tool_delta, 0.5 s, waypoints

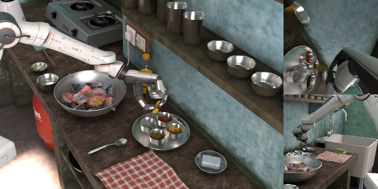R 86 948 1226, 39 73 -56, 91 -23 34, 0, tips 25 53 154, 26 76 156, 9 64 89, -14 61 80, -31 59 73. Camera 1896, 1 58 81, 100 -2 0

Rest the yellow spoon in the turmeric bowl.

R478550588529521523500t501505497i501495497m500500499r500501499l501500501
